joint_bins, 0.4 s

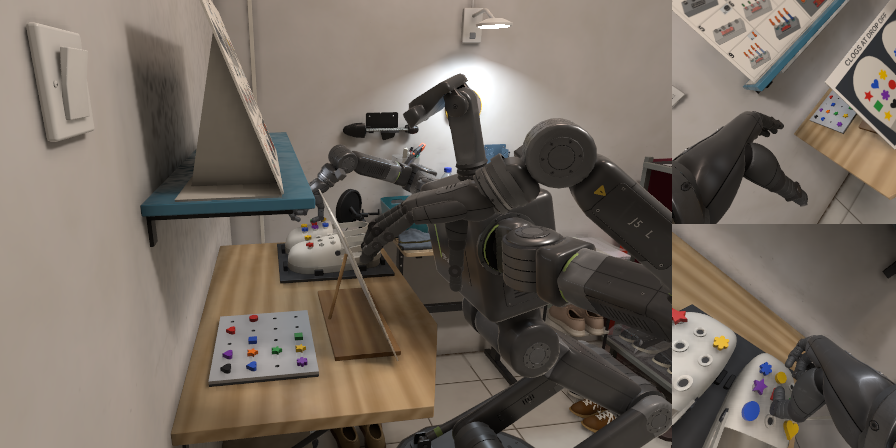R joints 116 109 -82 129 82 -71 25, 388 -451 101, 6 -2 -100, 100 -8 6, 19, tips 17 23 110, 17 69 108, 6 43 74, -10 40 66, -22 39 60. L joints 96 103 -34 119 122 -76 -1, 355 362 278, 24 -14 -96, -83 48 -28, 96, tips 15 12 123, 21 -106 124, 4 -106 125, -13 -107 122, -28 -104 102. Torso joints 130. Base. Camera 569 913 514, -19 -94 -29, -98 20 -1

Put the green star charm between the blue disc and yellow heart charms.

119 77 138 126 101 117 134 48 126 133 124 128 128 128 128 128 128 128 128 128 128 128 128 128 129 127 128 128 129 128 255 128 128 128 128 128 128 128 128 128 128 128 128 128 128 128 129 128 128 128
